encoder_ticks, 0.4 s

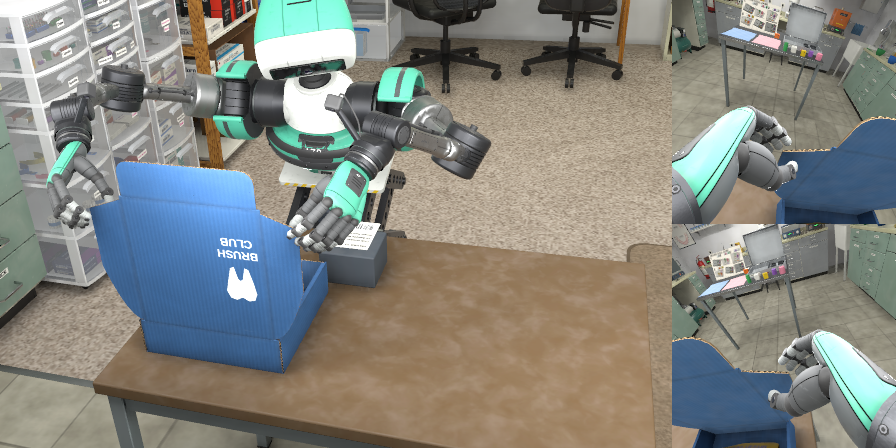R joints 138 42 -104 64 113 -43 56, 790 -185 303, 24 73 -63, 95 -33 -1, 38, tips 15 22 125, 21 76 126, 4 75 126, -13 73 121, -27 80 110. L joints 113 37 -58 64 78 -60 60, 793 182 306, 26 -72 -65, -94 -34 0, 24, tips 16 -28 124, 21 -67 125, 4 -69 125, -12 -70 121, -28 -72 110. Torso joints 78. Base. Camera 1814 587 926, -83 -27 -49, -29 96 -5
3616,2520,859,2775,3333,1564,2689,38,15,22,125,21,76,126,4,75,126,-13,73,121,-27,80,110,3329,2474,1393,2773,2931,1360,2730,24,16,-28,124,21,-67,125,4,-69,125,-12,-70,121,-28,-72,110,78,0,0,2048

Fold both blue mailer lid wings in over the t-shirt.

3607,2514,855,2782,3321,1581,2704,23,16,33,123,21,65,125,4,68,125,-13,70,121,-27,72,110,3318,2467,1388,2779,2919,1373,2743,30,15,-24,125,21,-69,126,4,-69,125,-12,-70,121,-27,-72,110,78,0,0,2048
